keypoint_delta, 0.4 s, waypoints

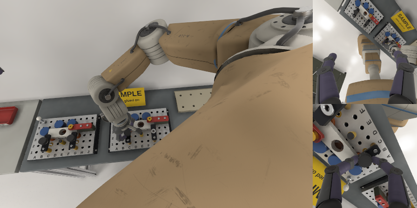R -129 635 215, 1 100 1, -51 1 -86, 25, tips 0 -21 146, 0 21 146. L -342 196 129, 0 100 0, 66 0 75, 126, tips 0 75 146, 0 -74 147. Base. Head -49 60. Camera 723, 0 87 50, 100 0 0

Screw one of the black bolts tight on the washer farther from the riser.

R498499500507500465493499534t500515494i500480493 L500500500500500500500500500
